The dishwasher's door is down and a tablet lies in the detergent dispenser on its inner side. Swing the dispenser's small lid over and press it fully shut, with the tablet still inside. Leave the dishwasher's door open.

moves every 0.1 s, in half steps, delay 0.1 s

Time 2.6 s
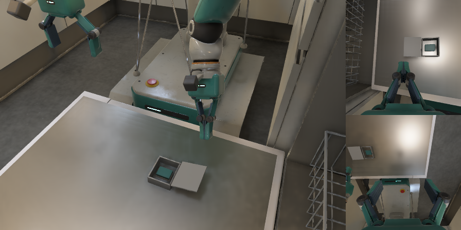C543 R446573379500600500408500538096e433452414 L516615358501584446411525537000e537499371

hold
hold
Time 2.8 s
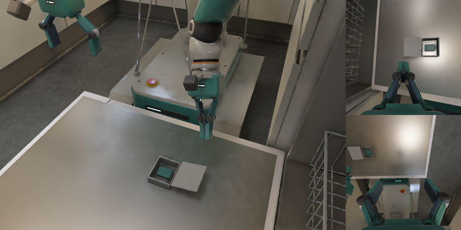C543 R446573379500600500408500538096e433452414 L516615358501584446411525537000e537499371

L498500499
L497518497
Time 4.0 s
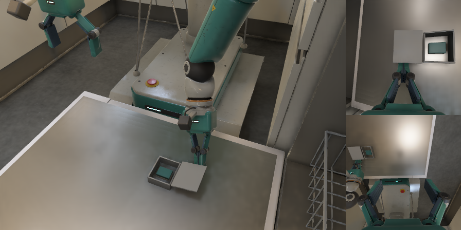C543 R446573379500600500408500538096e433452414 L513637352501584446411525537000e535520381

L497472497
L494462500499500504500
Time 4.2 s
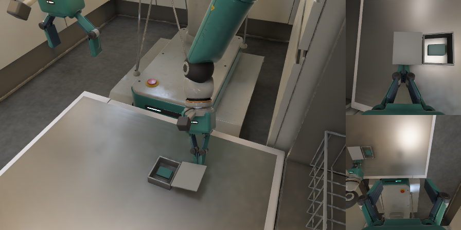C543 R446573379500600500408500538096e433452414 L513635352501584446411525537000e535517379

L487456502500500506500
L478456504502500507500
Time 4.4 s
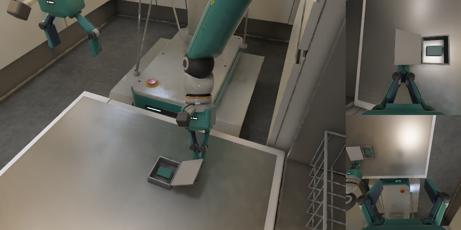C543 R446573379500600500408500538096e433452414 L512631352500584446410523537000e535513377

L471462508503500505500
L463474514503500505500
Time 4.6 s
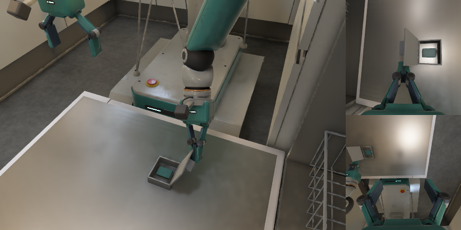C543 R446573379500600500408500538096e433452414 L509627353498585447410521537000e533509376

L460486515502500507500
L462500516502500507500
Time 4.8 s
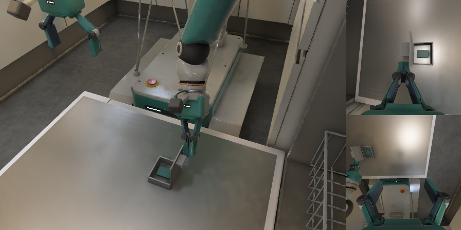C543 R446573379500600500408500538096e433452414 L503625354495585448409518537000e529507376

L466512515503500505500
L474516511503500505500
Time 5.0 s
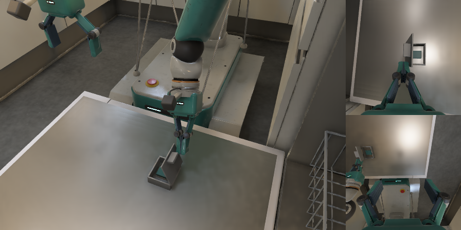C543 R446573379500600500408500538096e433452414 L500626356494586449409516538000e526509378

L483516501502500507500
L480514482504502507500
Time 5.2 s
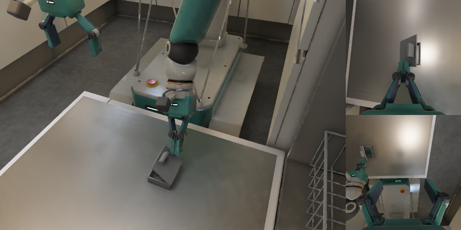C543 R446573379500600500408500538096e433452414 L498628357492586449408514538000e526510379

L474508461502502507500
L473504463502500507500
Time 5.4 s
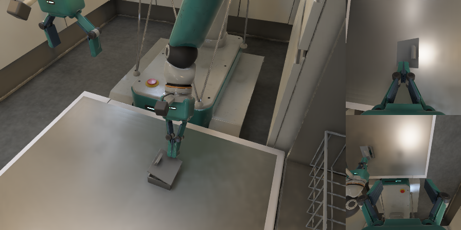C543 R446573379500600500408500538096e433452414 L495630352489586450408511538000e526512380

L480506477503500505500
L486510490
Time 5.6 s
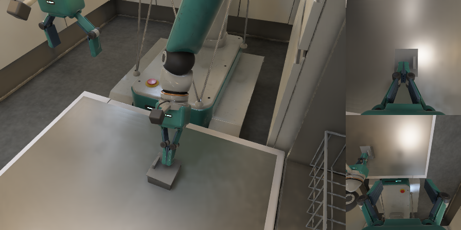C543 R446573379500600500408500538096e433452414 L493630350488586451408509538000e525513381

L492514498499500502500
L496518501
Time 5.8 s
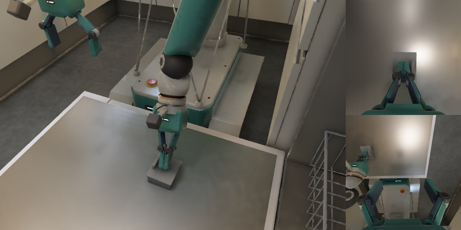C543 R446573380500600500408500538096e433452414 L492631349488586451408508538000e525514381

R500498500 L497520503
L497522503
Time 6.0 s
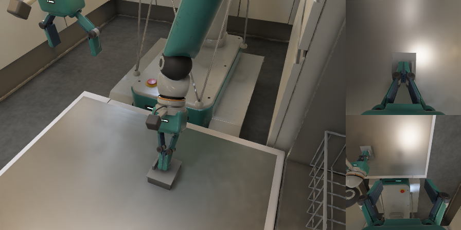C543 R446572380500600500408500538096e433452414 L492632349488586450408509538000e525515382

L497524503
hold
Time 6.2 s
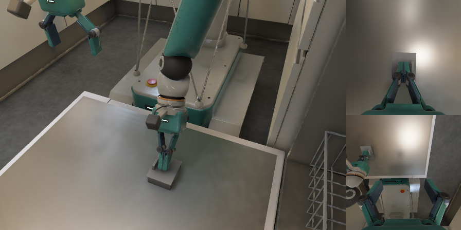C543 R446573380500600500408500538096e433452414 L492632349488586450408509538000e525515382

hold
L498504501
L499482504
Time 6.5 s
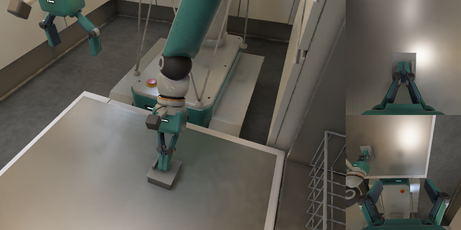C543 R446573380500600500408500538096e433452414 L492632349488586451408508538000e525514381

L504450509
L509420513500500500540
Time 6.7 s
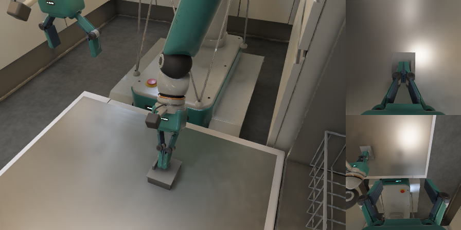C543 R446573379500600500408500538096e433452414 L492625350487586451408508538000e525509379

L516406525500500500540
L520404537500500500540
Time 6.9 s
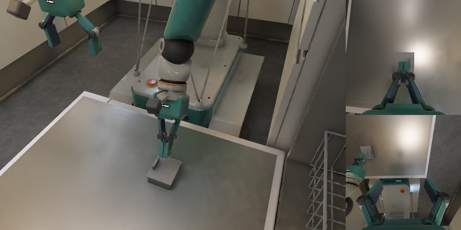C543 R446573379500600500408500538096e433452414 L493617352487586451408508538000e525499375

L521412542500500500540
L518428537500500500540
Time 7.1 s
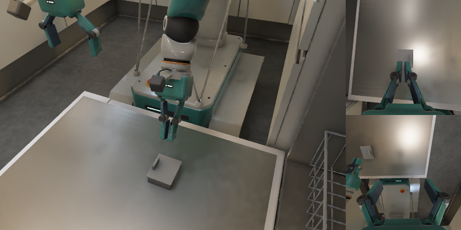C543 R446573379500600500408500538096e433452414 L496608357487586451408508538017e525490373

L510456522500500500540
L504484509500500500540
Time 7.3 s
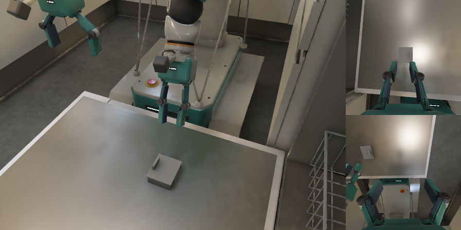C543 R446573379500600500408500538096e433452414 L497603360487586451408508539045e525485372

L501496502500500500540
L502498501500500500537
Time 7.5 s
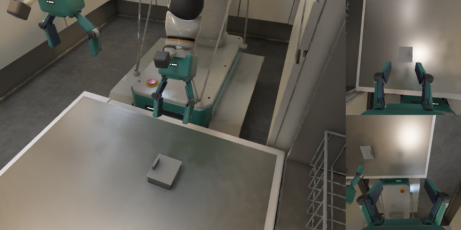C543 R446573379500600500408500538096e433452414 L497603360487586451408507539073e525485372

hold
hold
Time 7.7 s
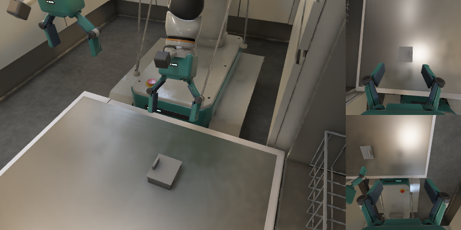C543 R446573379500600500408500538096e433452414 L497602360487586452408507539096e525485372

hold
hold
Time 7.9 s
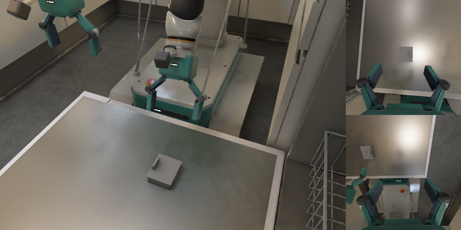C543 R446573379500600500408500538096e433452414 L497603360487586452408507539096e525485372

hold
hold
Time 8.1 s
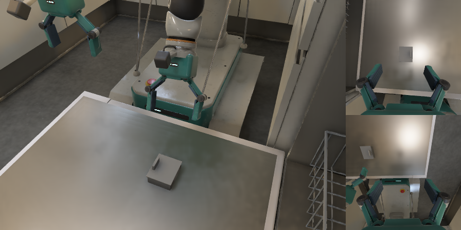C543 R446573379500600500408500538096e433452414 L497603360487586452408508539096e525485372

hold
hold
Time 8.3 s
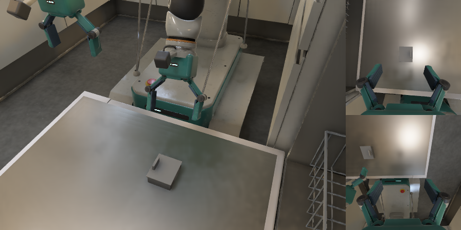C543 R446573379500600500408500538096e433452414 L497603360487586452408508539096e525485372

hold
hold
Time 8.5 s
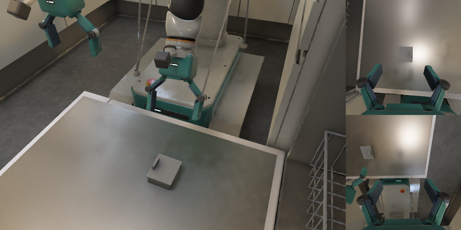C543 R446573379500600500408500538096e433452414 L497603360487586452408508539096e525485372

done
